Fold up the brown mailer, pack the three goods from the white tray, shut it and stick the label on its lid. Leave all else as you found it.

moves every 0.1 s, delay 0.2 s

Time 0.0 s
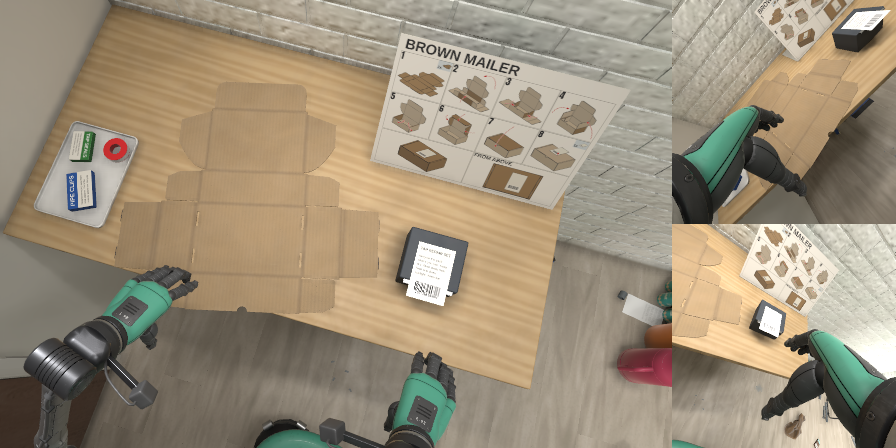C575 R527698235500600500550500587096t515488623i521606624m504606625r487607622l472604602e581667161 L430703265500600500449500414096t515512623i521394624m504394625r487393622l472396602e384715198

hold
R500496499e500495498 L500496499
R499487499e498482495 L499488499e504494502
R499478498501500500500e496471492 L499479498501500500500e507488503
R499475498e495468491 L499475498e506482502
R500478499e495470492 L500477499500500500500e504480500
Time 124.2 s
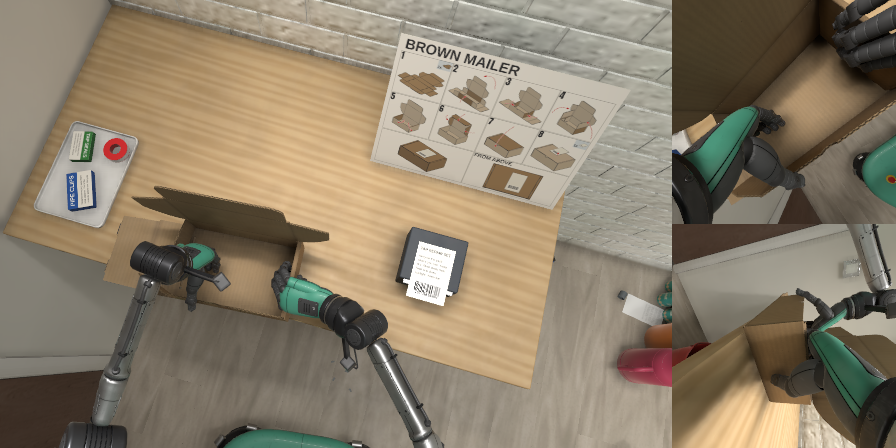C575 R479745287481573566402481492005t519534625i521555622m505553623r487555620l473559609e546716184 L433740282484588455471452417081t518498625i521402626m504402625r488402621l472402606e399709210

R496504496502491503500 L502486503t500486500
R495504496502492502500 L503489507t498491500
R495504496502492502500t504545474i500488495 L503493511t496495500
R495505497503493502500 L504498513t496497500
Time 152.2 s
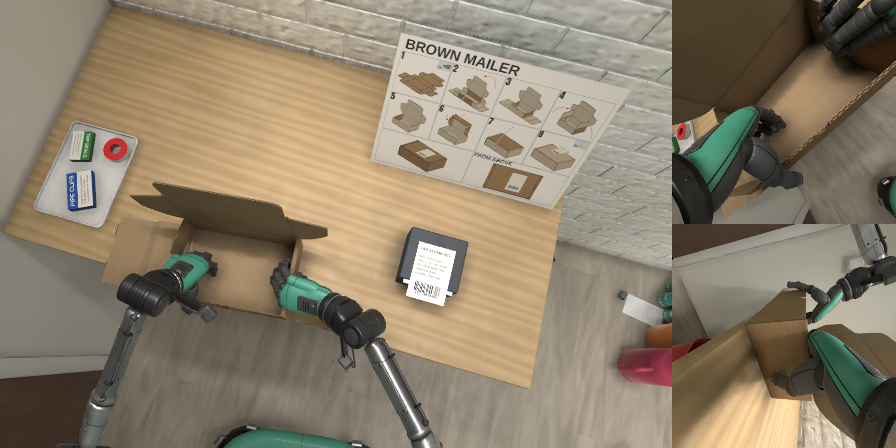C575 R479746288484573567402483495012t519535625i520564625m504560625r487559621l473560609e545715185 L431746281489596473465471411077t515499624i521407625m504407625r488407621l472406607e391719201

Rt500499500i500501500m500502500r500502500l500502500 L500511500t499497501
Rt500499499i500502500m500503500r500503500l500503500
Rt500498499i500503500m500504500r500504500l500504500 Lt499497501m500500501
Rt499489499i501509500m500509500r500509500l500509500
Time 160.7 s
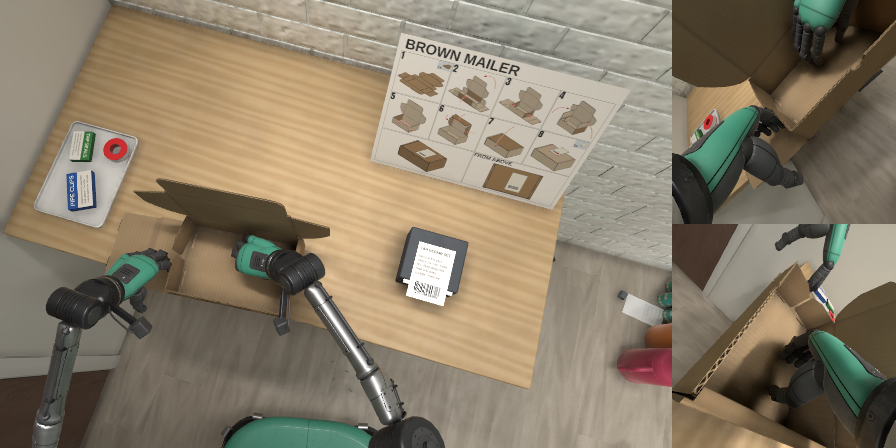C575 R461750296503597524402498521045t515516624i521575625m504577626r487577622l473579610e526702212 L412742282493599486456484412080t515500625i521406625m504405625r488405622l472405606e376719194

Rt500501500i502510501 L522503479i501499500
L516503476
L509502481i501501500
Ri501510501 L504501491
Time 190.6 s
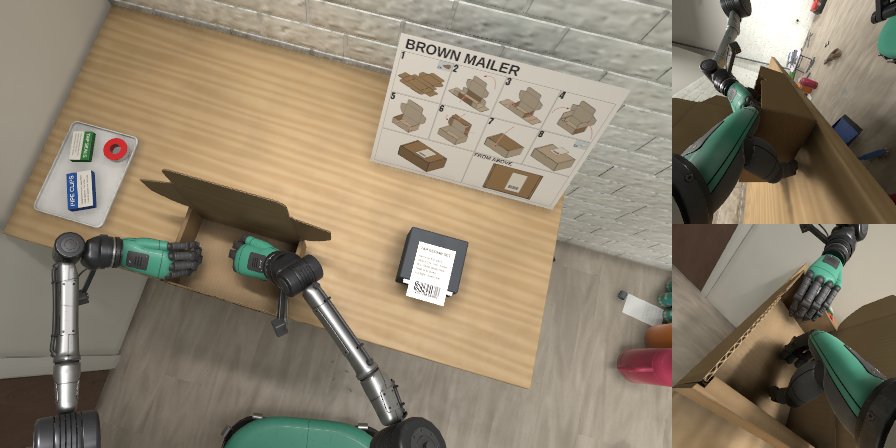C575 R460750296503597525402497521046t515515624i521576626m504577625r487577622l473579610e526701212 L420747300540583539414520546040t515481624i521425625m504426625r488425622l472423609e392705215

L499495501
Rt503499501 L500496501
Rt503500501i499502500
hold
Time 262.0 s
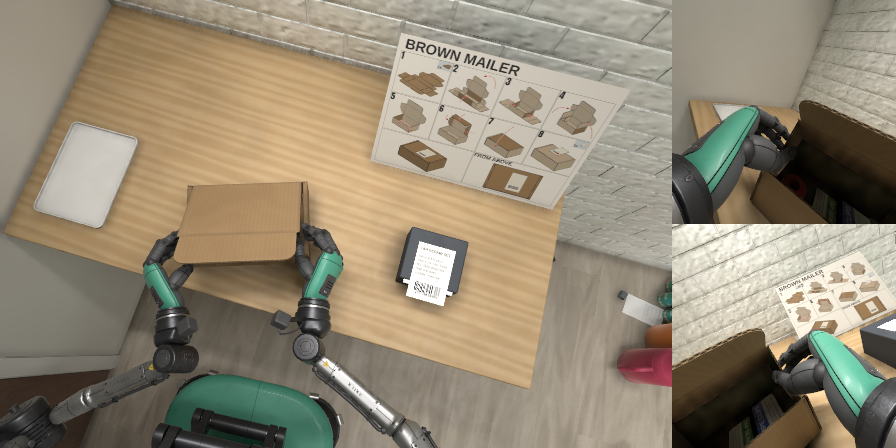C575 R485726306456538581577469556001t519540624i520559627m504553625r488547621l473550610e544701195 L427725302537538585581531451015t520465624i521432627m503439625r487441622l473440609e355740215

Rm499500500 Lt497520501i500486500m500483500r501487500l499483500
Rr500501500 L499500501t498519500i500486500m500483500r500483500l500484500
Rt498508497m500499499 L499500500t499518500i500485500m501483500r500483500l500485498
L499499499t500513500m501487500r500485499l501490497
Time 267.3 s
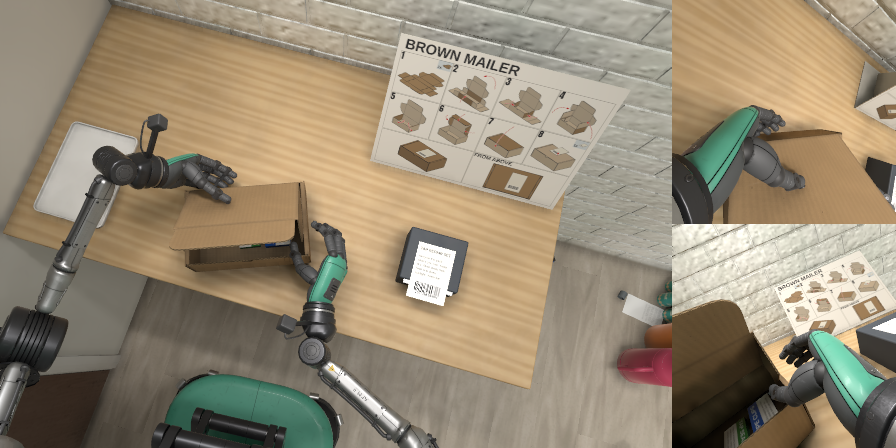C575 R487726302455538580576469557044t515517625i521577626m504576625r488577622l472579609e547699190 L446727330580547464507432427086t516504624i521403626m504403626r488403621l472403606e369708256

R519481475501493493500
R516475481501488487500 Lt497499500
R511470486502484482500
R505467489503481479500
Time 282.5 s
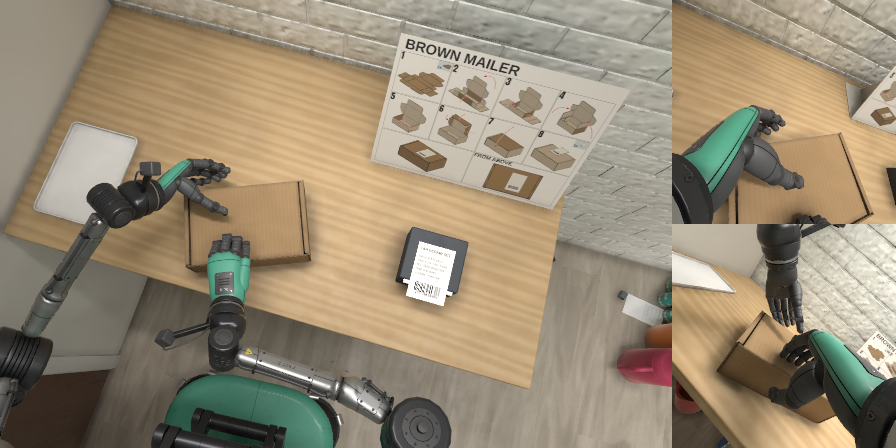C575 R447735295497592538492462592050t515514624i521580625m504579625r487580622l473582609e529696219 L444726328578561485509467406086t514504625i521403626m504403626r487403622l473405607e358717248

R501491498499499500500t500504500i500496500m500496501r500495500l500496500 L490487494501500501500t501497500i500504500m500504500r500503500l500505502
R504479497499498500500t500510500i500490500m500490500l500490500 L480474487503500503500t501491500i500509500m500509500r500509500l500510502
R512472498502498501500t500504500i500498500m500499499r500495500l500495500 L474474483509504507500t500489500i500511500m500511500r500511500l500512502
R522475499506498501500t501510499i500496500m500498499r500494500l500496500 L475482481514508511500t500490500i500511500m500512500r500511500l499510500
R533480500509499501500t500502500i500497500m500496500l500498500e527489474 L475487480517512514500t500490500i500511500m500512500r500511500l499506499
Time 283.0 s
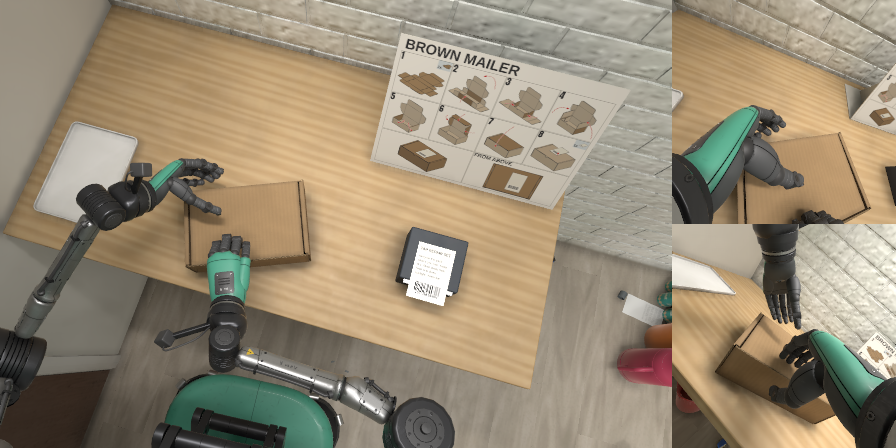C575 R448730294496592538490462592038t515520624i521573625m504573625r487576622l473575609e532694218 L439719325576564488509470405073t515497625i521410626m504410626r487409622l473413610e351716246

R541483502511500502500t500503500m500496500 L476489480518513516500t500490500i500511500m500512500r500512500l499508499
R544484502511500502500t499498500i499500500m500499500 L476491481518513516500t500490500i500512500m500512500r500512500l500504500
R544483501512500502500t500508499i500496500m500499500 L476492480518513516500t500491500i500506500m500506500r500506499l500504500
R543483500512500502500t500501500i500499500 L476491480518514516500t500499500m500501500r500504499l500503500
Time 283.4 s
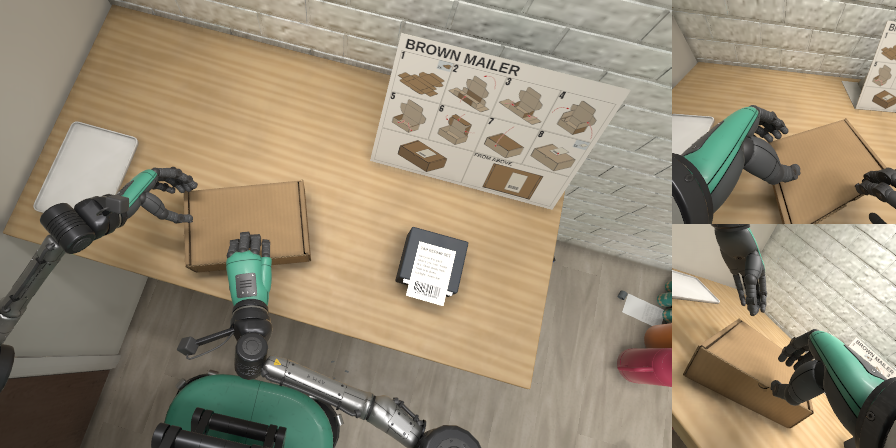C575 R462721295494586550490450586032t515524624i521570625m504571625r488570622l473572609e543690204 L427715317560580495497496400045t515485625i521424626m504425626r487424622l472425609e338713242

R539485500511500501500t500505500i500497500 L478492481517513515500t500495499i500505499m500503499e469483484
R524491500t500497501i500501500 L486495488511508509500t500498500i500502500m500502500
R508497500502500500500 Lt500495499i500503499m500502499
Lt501488498i500506499m500503499
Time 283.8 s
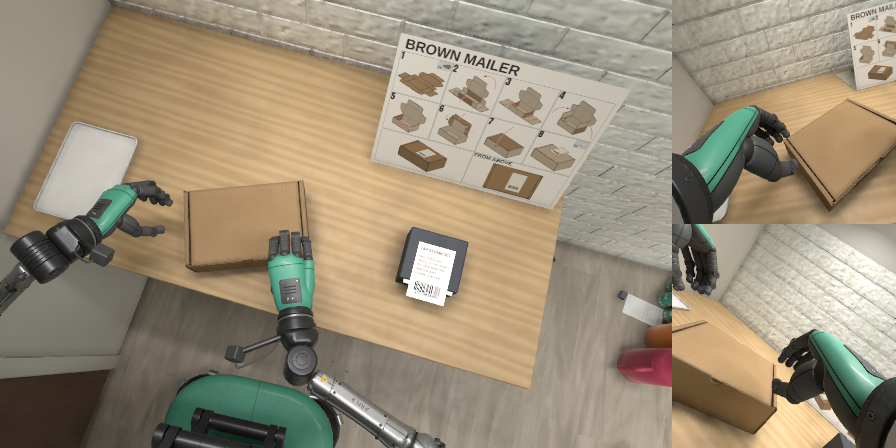C575 R478714295493578562491437577027t515527624i521568625m504570625r488570622l473572609e550688192 L418713310543590507480517404035t515480625i521430625m504429625r487429621l472428609e328709237

L500500501t500499500i500499500m500499500
R500500500t500499500
hold
R500499499 L499499499
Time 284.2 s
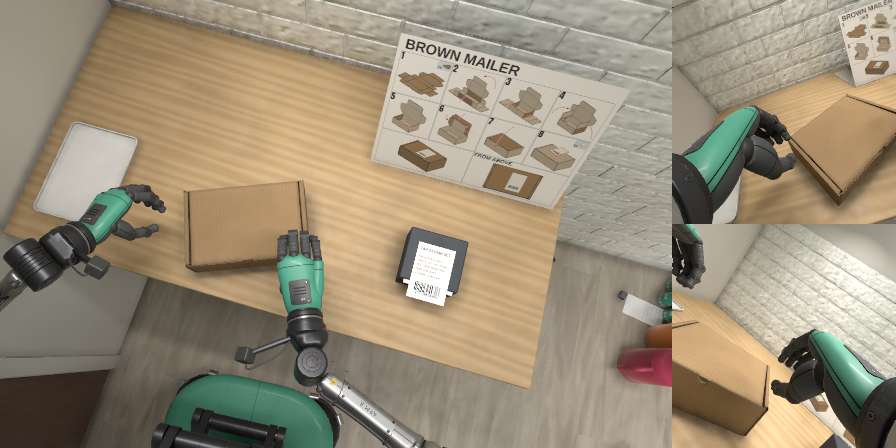C575 R480714295493577564491436576030t515525625i521569625m504570625r488570622l473572609e550688190 L416712310541591509477520405025t515472624i521433625m504432625r487429621l472428609e326707236

R501499499 L499499499
hold
hold
hold
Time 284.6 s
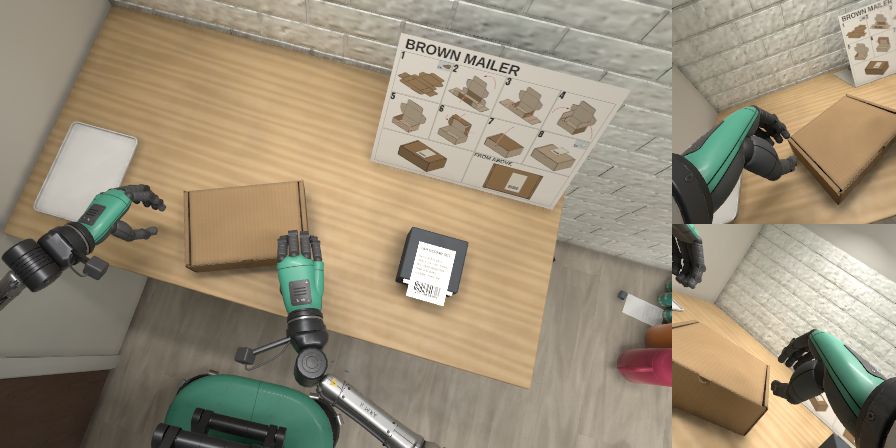C575 R480714295493577564491436576030t515524625i521569625m504570625r488570622l473572609e551687189 L416712309541591509477520405030t515476624i521431625m504430625r487430621l472428609e326707235

R517502489502503500500 L505502505504510505500t500495500i500504500m500505500r500504500l500505500
R534505477504506500500 L510504511508520510500
R542506472504507501500 L514503513509524513500t500495500i500505500m500505500r500504500l500505500
R542506472504507500500 L515503512509524513500t500496500i500505500m500505500r500504500l500505500
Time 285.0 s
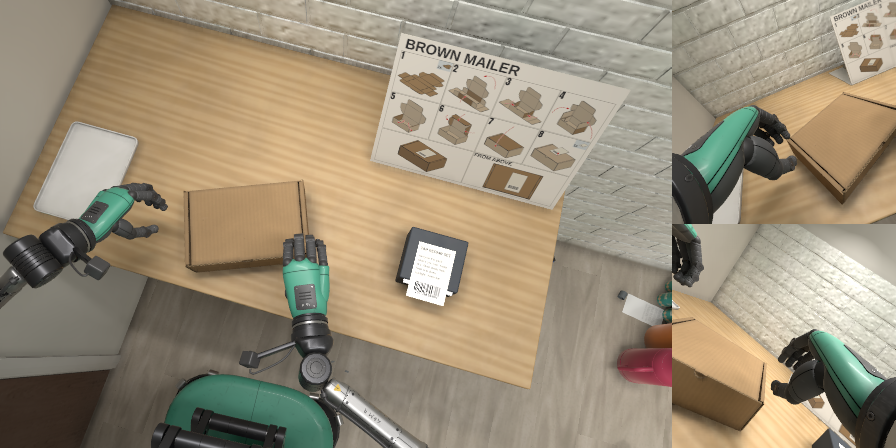C575 R487714291496575566494434575030t515524625i521569625m504570625r488570622l473572609e553686181 L418713311536593508462523410023t515472624i521434625m504434625r487433621l472432609e328707238

R542506473504508500500 L515504512509525513500t500496500i500505500m500505500r500504500l500505500
R541506473504508500500 L515504513510525512500t500496500i500505500m499505500r500504500l500505500
R541506473504507500500 L516504512510524512500t500496500i500505500m499505500r500504500l500505500
R541506473504507500500 L517504511510524512500t500496500i500505500m500505500r500504500l500505500
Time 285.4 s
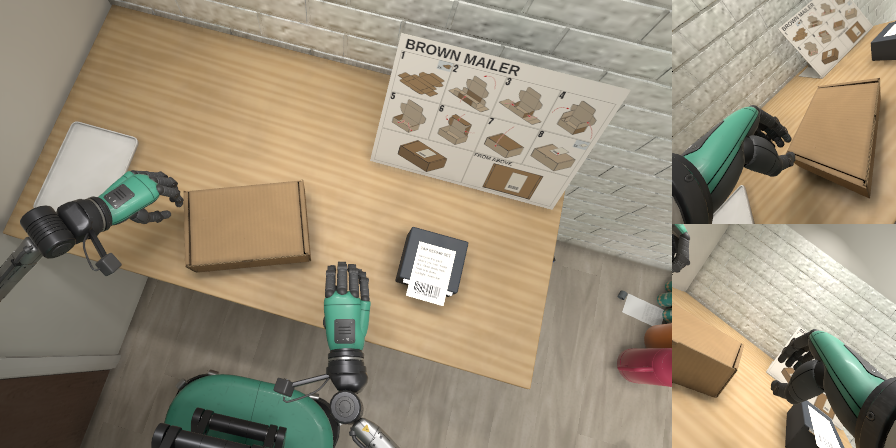C575 R505717279503571571502429571030t515524625i521569625m504570625r488570622l473572609e555679163 L424715317521597511429523433013t515467624i521440625m504440625r487437621l472438609e335705245

R542506473503508500500e494480466 L517503510509523512500t500496500i500505500m500505500r500504500l500506500
R542507473503508500500 L515503508508521511500t500496500i500505500m500505500r500504500l500506500
R542506473504508500500 L510502505506514507500t500496500i500505500m500505500r500504500
R541507474504507500500 L505501503503507503500t500495500i500504500r500504500
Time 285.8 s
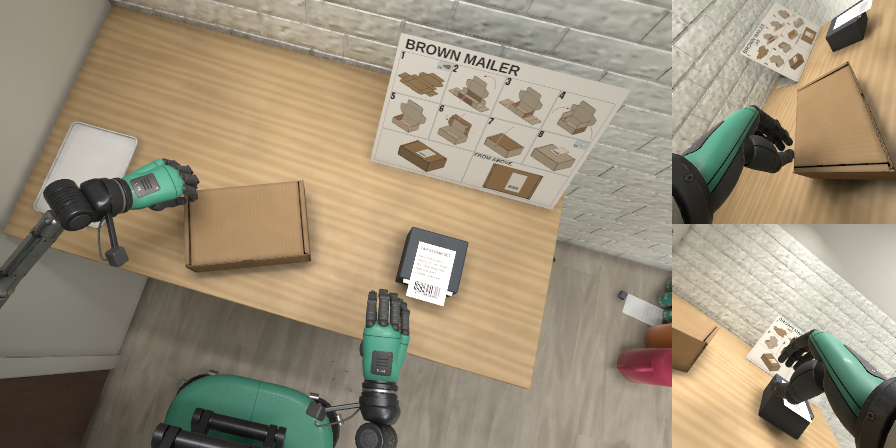C575 R523719267511566574509425566030t515524625i521569625m504570625r488570622l473572609e552670148 L431717321509598519408515464002t515462624i521446626m504446626r487442621l472445609e345702252

R538507478504507500500 Li500502500m500501500r500505500
R533509486503506500500 Lt500494498i499505498m500502499
R520514506502504500500 Lt501489496i499507497m500503498
R507517523 Lt501488495i499508497
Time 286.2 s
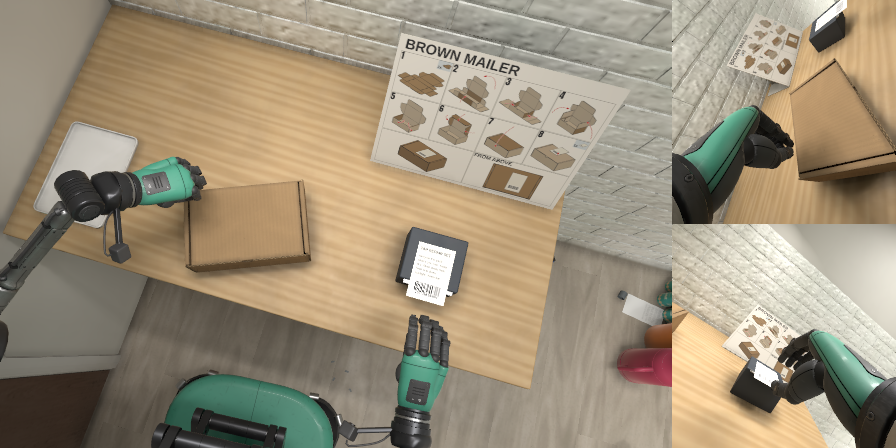C575 R539722258518562576515422560030t515524625i521569625m504570625r488570622l473572609e549665140 L432717322508597521406514470000t515459625i521448626m504450625r487448621l472447609e347702253

R500512521500501500500 L500500501500500501500t501496499i500504499m500501500
R500504509 Li500504499
L500499499
Lt500497499i500503499m501500500
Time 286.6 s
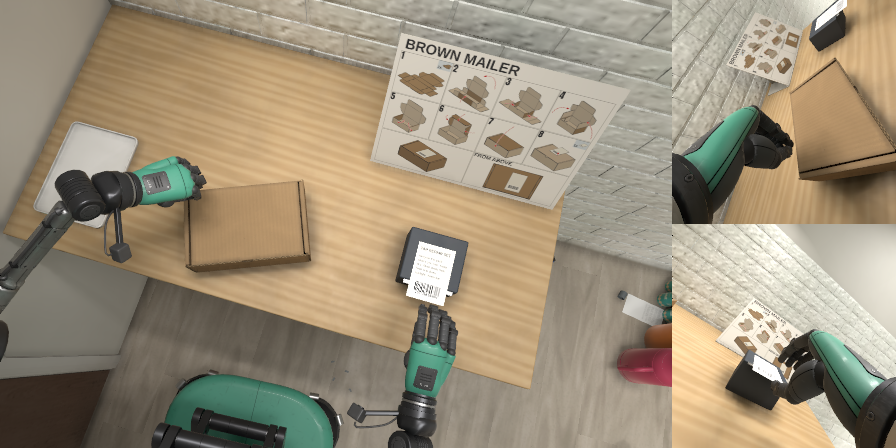C575 R542727265520561576516421559030t515524625i521569625m504570625r488570622l473572609e552670147 L432717322507598521405513470000t515458624i521449626m504451625r487449621l472447609e347702254

hold
hold
L500501501i499503499
R500501500 L500501501
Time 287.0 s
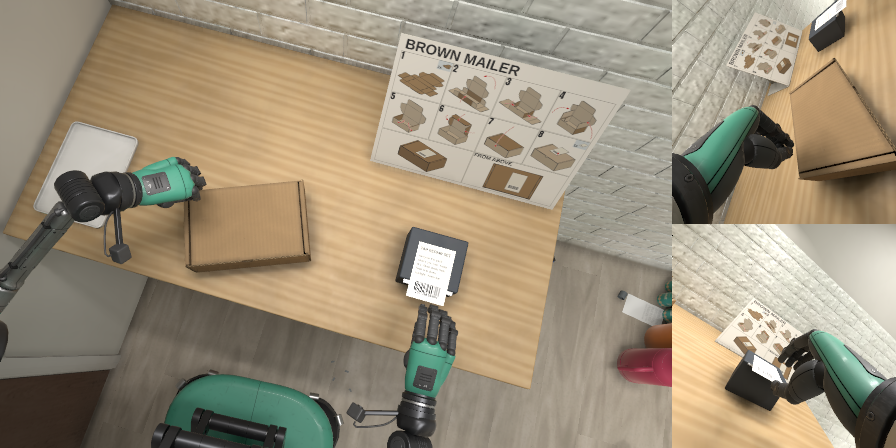C575 R541726265520561576516421559030t515524625i521569625m504570625r488570622l473572609e552670147 L432717322507598521406513470000t515459624i522449626m505450625r487449621l472447609e347702254

hold
R500500500 Lt501496499
hold
hold
hold
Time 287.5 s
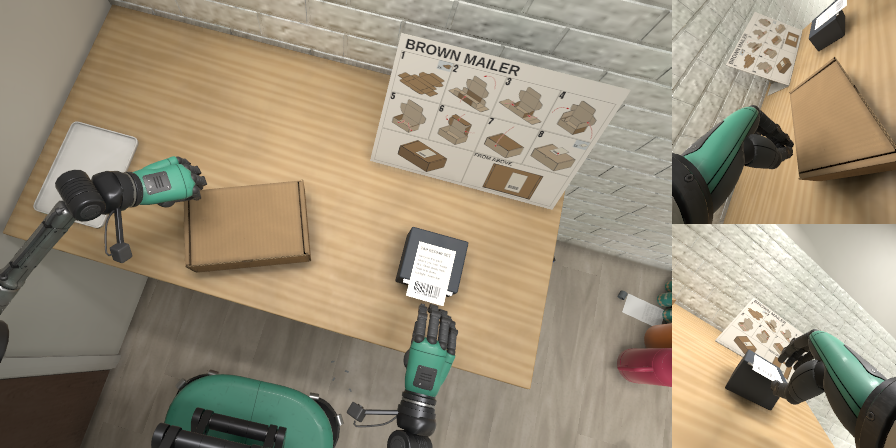C575 R541727265520561576516421559030t515524625i521569625m504570625r488570622l473572609e552670147 L432717322507598521406513470000t515459624i521449626m505450625r487449621l472447609e347702254

Lt500497499
Li500503499
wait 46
R501508504
R502516508
R503518510
R504514511
R504509512
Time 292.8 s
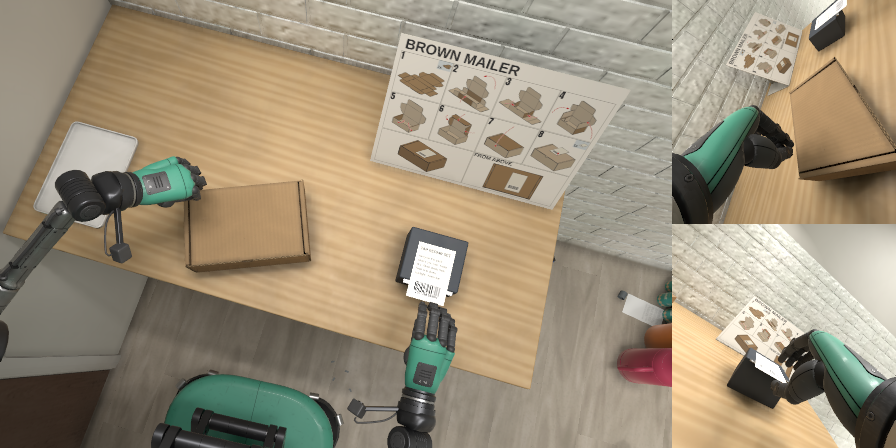C575 R542731267520561576516421559030t515524625i521569625m504570625r488570622l473572609e553674152 L432717322507598521406513470000t515459624i521449626m505450625r487449621l472447609e347702254

R503504512
R503502512
R503501511
R501501507
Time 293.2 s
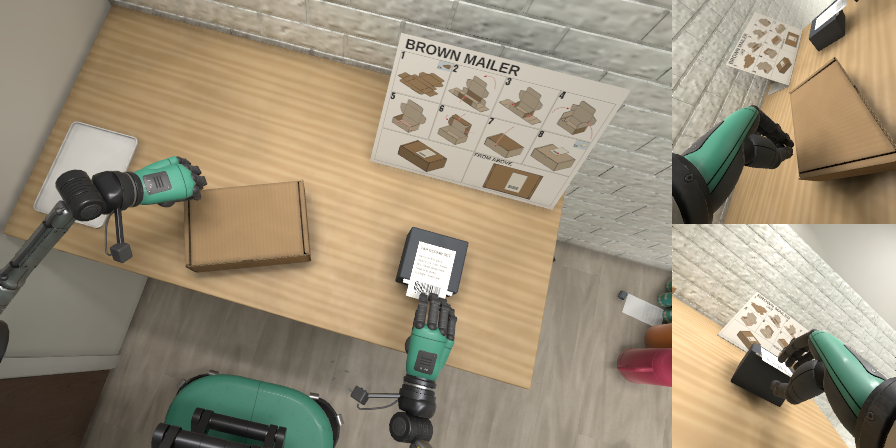C575 R544734272520561576516421559030t515524625i521569625m504570625r488570622l473572609e554677156 L432717322507598521406513470000t515459624i521449626m505450625r487449621l472447609e347702254

hold
hold
hold
hold
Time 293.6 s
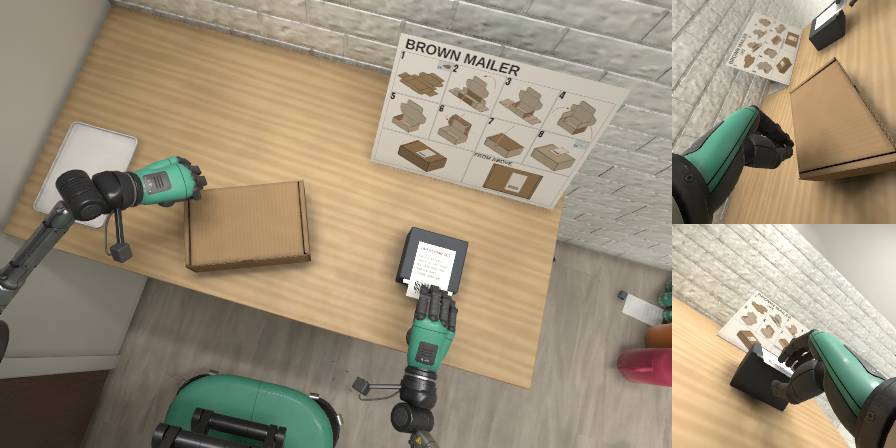C575 R544735274520561576516421559030t515524625i521569625m504570625r488570622l473572609e554678157 L432717322507598521406513470000t515459624i521449626m505450625r487449621l472447609e347702254

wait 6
Rt500502500r500498500l500499500
Rt500505500i500496500m500496500r500495500l500495500
Rt500505500r500495500
Rt500505500i500496500m500496500r500494500l500495500
Rt500504500i500496500m500496500r500494500l500495500
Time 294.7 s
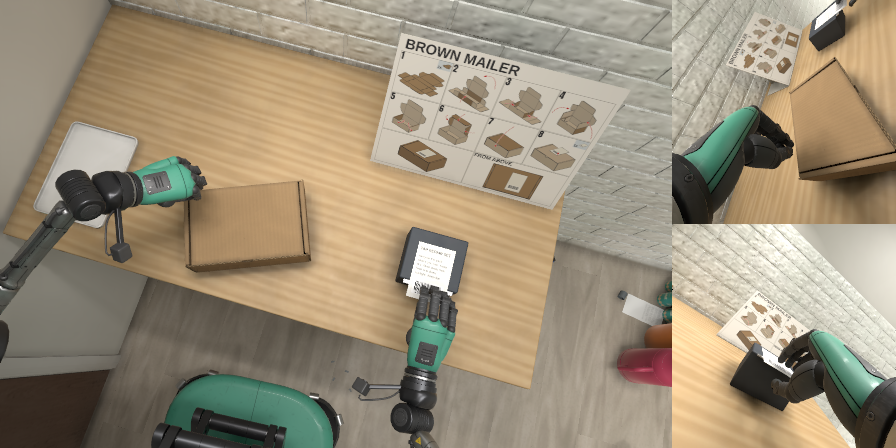C575 R544735274520561576516421559023t515528625i521566625m504567625r488566622l473568609e554678157 L432717322507598521406513470000t515459624i521449626m505450625r487449621l472447609e347702254

Rt500504500i500496500m500496500r500494500l500495500
Rt500504500i500495500m500496500r500494500l500495500
Rt500505500i500495500m500496500r500494500l500495500
Rt500505500i500495500m500496500r500494500l500495500
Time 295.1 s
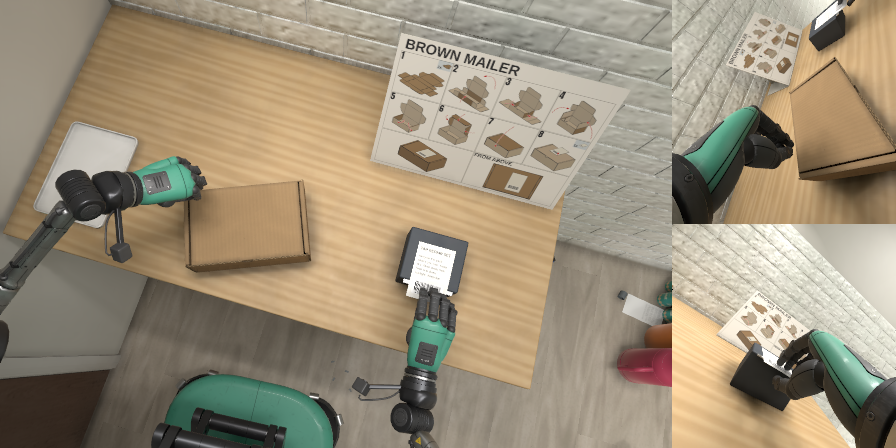C575 R544735274520561576516421559014t515533625i521562625m504562625r487559622l473562609e554678157 L432717322507598521406513470000t515459624i521449626m505450625r487449621l472447609e347702254

Rt500505500i500495500m500495500r500499500l500495500
Rt500505500i500495500m500495500l500495500
Rt500505500i500499500m499500500r500500499l500495500
Rt500504498i500497499m500499499r500498499l500497500
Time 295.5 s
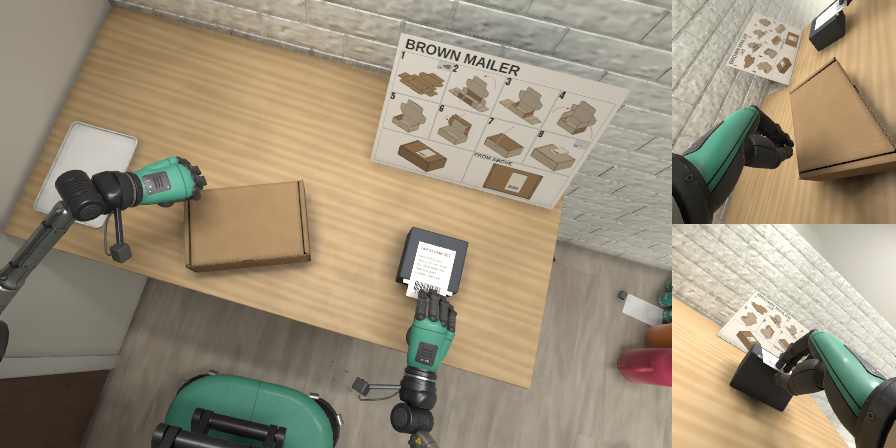C575 R544735274520561577516421559004t515538625i521557626m504558626r487556622l473556609e554678157 L432717322507598521406513470000t515459624i521449626m505450625r487449621l472447609e347702254

Rt501508497i500495498m500497499
Rt501508496i499493497m501496498
R501500501t501510496i499493497m500495498
R501498500t500511496i499493498
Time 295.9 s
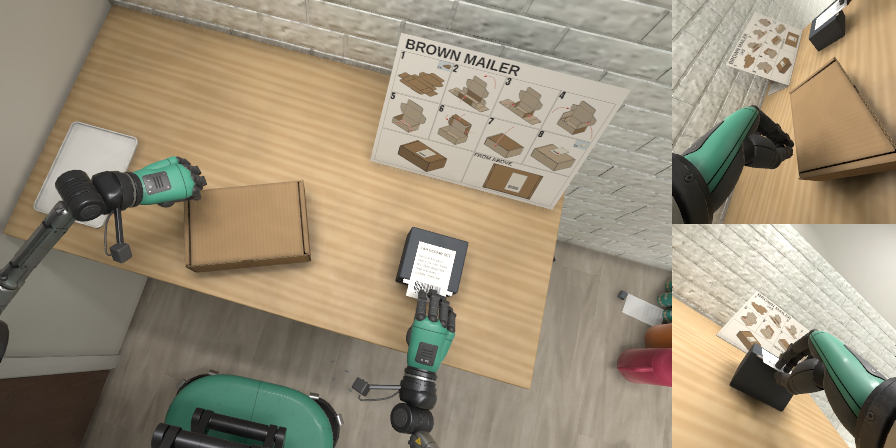C575 R544735274520561577516421559002t516540624i521556625m504558625r487555622l473553609e554678157 L432717322507598521406513470000t515459624i521449626m505450625r487449621l472447609e347702254

R500494500t500512496
R500490500t501512496i500492497m501495498r501498499
R500483499
R500475497
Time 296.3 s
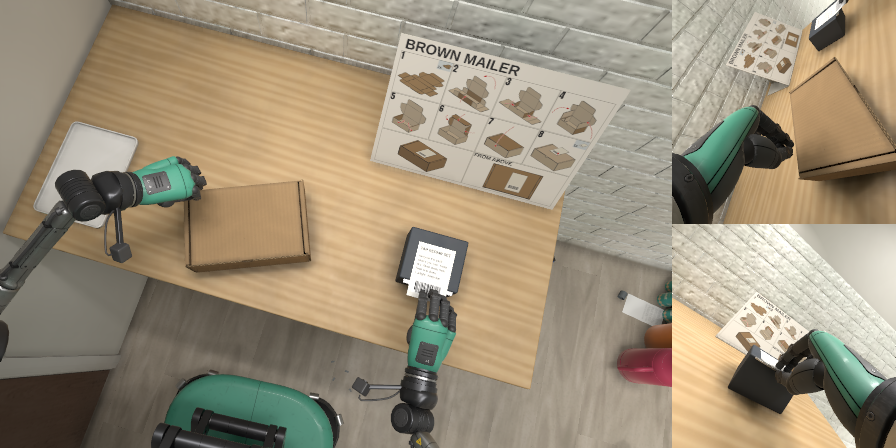C575 R544732275520561576516421559000t515543623i521555626m504556625r487555621l473553609e554677156 L432717322507598521406513470000t515459624i521449626m505450625r487449621l472447609e347702254

R498469496
R496466496500499499500
R485471501501496499500
R473479507503493500500
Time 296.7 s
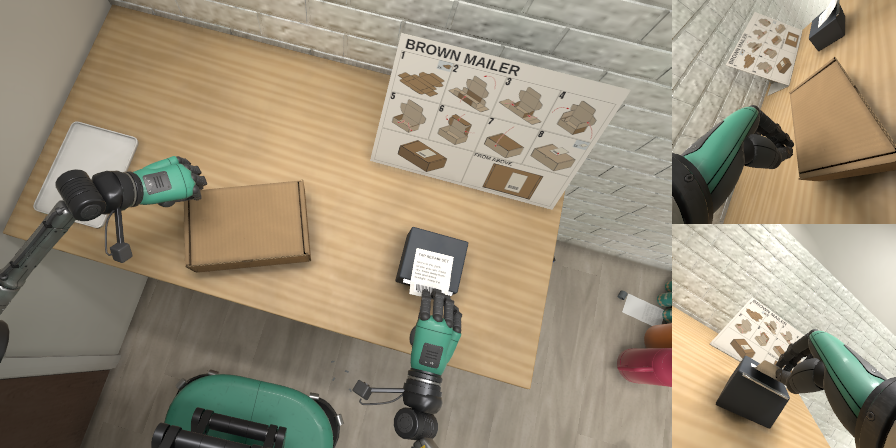C575 R543721273520561576516421559000t516544623i521554625m505556624r488553621l473553609e553672151 L432717322507598521406513470000t515459624i521449626m505450625r487449621l472447609e347702254

R462486513504490500500
R455489516505488500500
R452490518505487500500
R451491517505487500500
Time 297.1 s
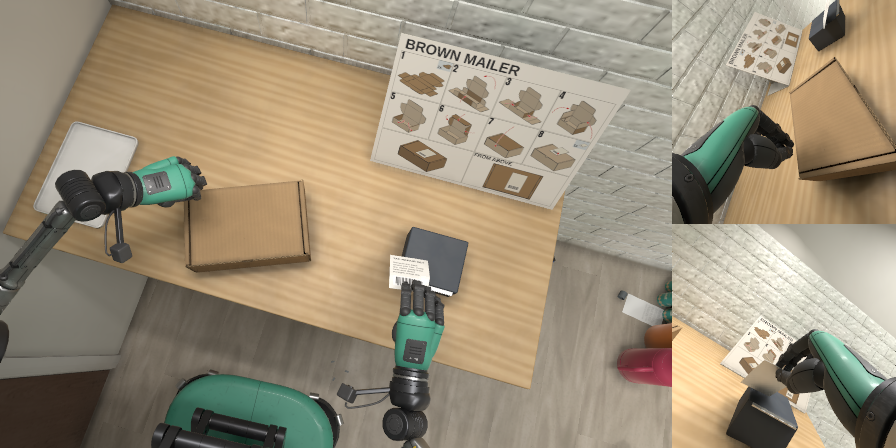C575 R528713278510558581508418557000t516544623i521554625m505556624r488553621l473553609e554674154 L432717322507598521406513470000t515459624i521449626m505450625r487449621l472447609e347702254

R452491517505487500500i499492497r500501500
R452492517505487500500
R454495518504490500500e499516533
R456498518503494500500e497517536
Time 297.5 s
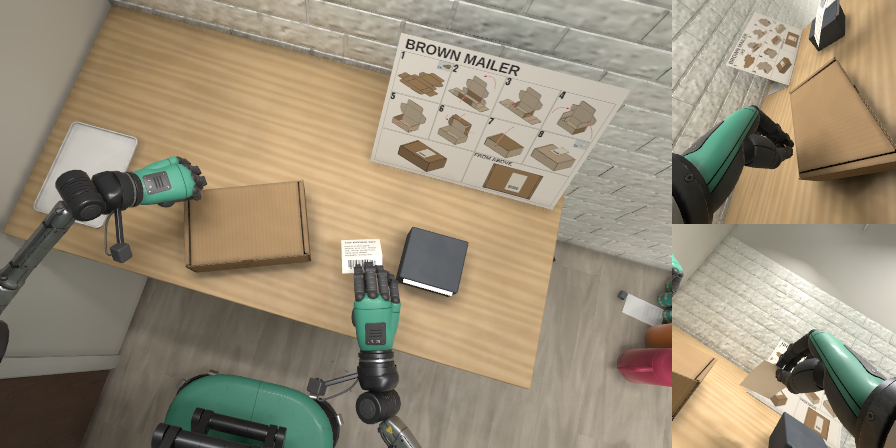C575 R510710285496553585499415553000t516544623i521554625m505556624r488553621l473553609e555679162 L432717322507598521406513470000t515459624i521449626m505450625r487449621l472447609e347702254

R457501517e495517538
R458504516500499500500
R458504517
R458504517
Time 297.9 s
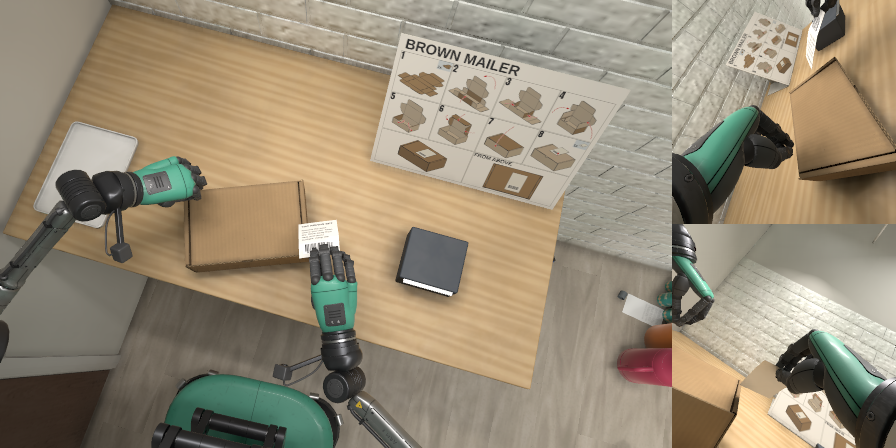C575 R489710294489550586494413550000t515544623i521554625m505556624r488554621l473553609e553688181 L432717322507598521406513470000t515459624i521449626m505450625r487449621l472447609e347702254

R458504516
R459504516e479515539
R459504517e477513538
R459504517e474513536
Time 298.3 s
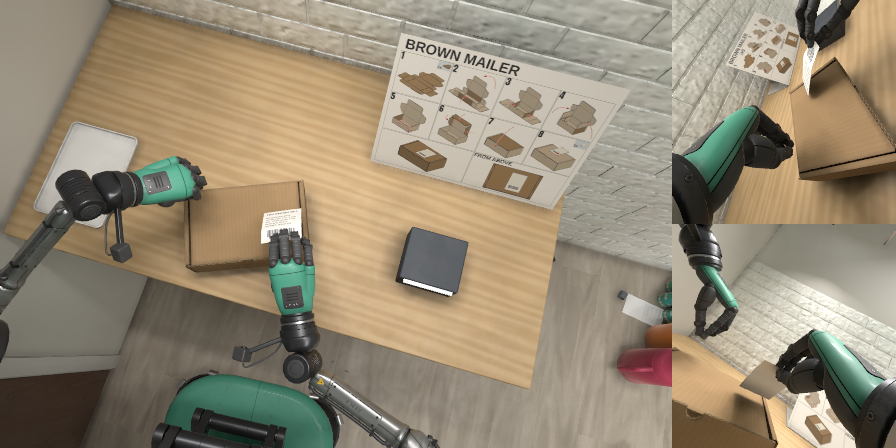C575 R471712301489550586495413550000t515544623i521554625m505556624r488554621l473553609e545696197 L432717322507598521406513470000t515459624i521449626m505450625r487449621l472447609e347702254

R471504511e480509524
R487501504
hold
hold
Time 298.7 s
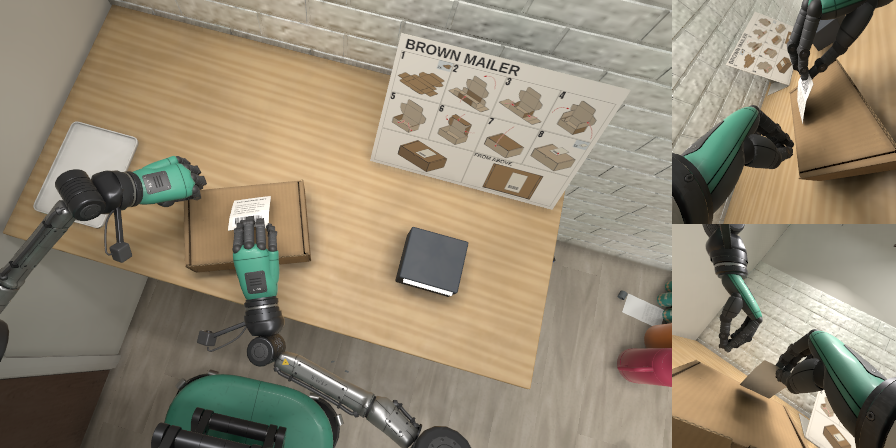C575 R459714307490550586494413550000t515544623i521554625m505556624r488554621l473553609e537699208 L432717323507598521406513470000t515459624i521449626m505450625r487449621l472447609e347701254

hold
hold
hold
Rt501508497i499491497
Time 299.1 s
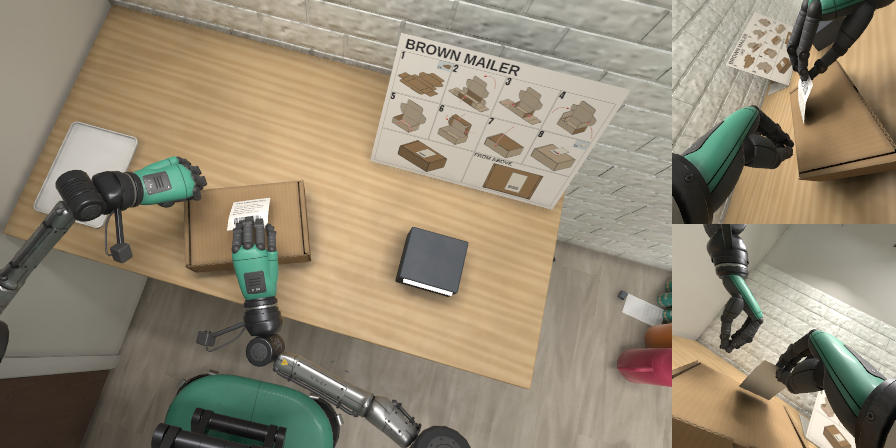C575 R459714306489550586495413550000t515544623i521554625m505556624r488554621l473553609e538699208 L432717322507598521406513470000t515459624i521449626m505450625r487449621l472447609e347702253

hold
hold
hold
hold
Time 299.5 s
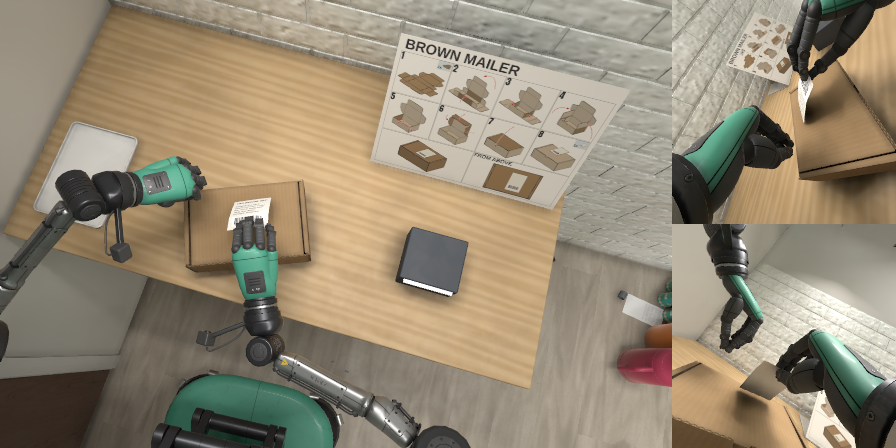C575 R459714306489550586495413550000t515543623i520554625m505555624r488554621l473553609e538699208 L432717322507598521406513470000t515459624i521449626m505450625r487449621l472447609e347702253

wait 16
Rt501507498i500491496m499497499
hold
hold
hold
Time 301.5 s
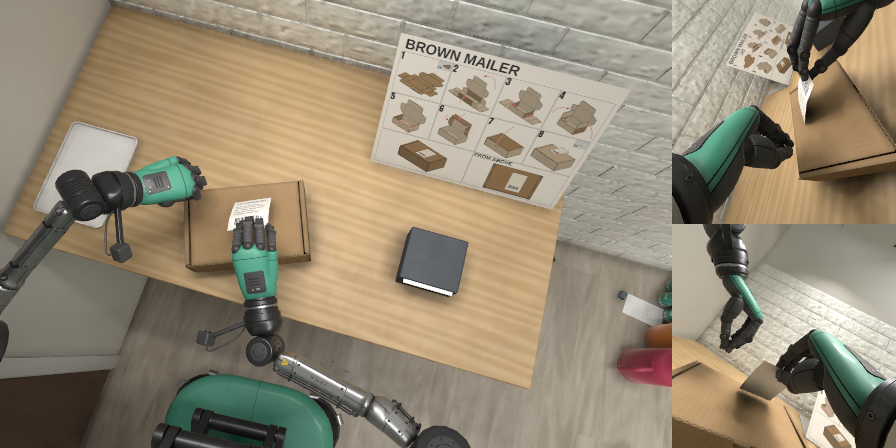C575 R459714306489550586495413550000t515543623i521553625m504555625r488554621l473553609e538699208 L432717322507598521406513470000t515459624i521449626m505450625r487449621l472447609e347702253

hold
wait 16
R498507498500501500500
R496514497500502500500 L501500500
R495517496500503500500 L508502501
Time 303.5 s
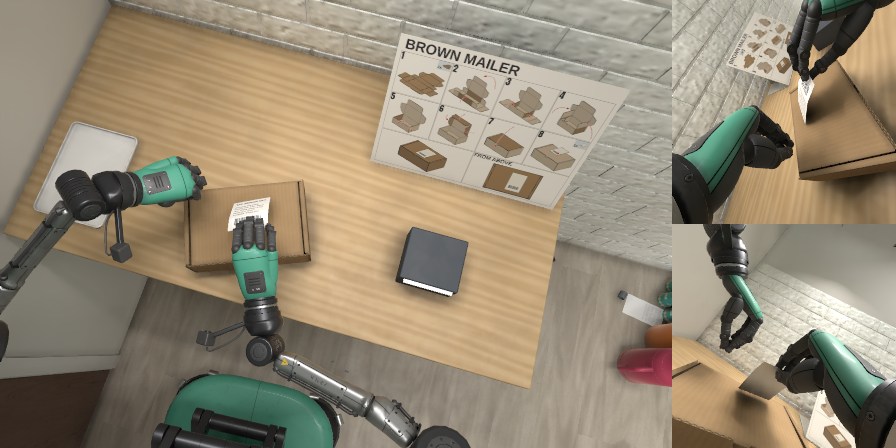C575 R459715306490550586495413550000t515543624i521553625m503555625r488554621l473553609e537700208 L432717322507598521406513470000t515459624i521449626m505450625r487449621l472447609e347701253

R496514496 L517504502
R498513497 L530507504
R501511497500501500500 L540510505
R501511497 L541513505t501496499
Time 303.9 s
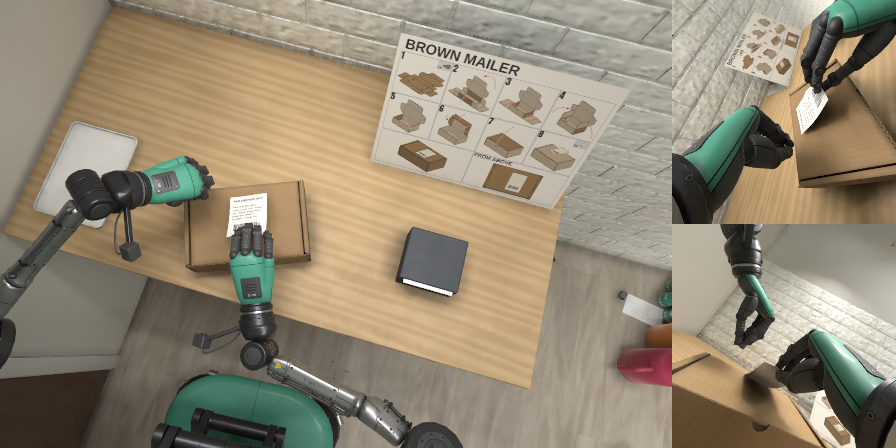C575 R457721305492550586496413550000t515543624i521553625m503555625r488554621l473553609e535704208 L439719323507598521405513470000t515459624i521449626m505450625r487449621l472447609e352702255

R500509497 L534515504
R500508498e500501501 L521517502
R499506498 L510519500
R500503499 L503517500
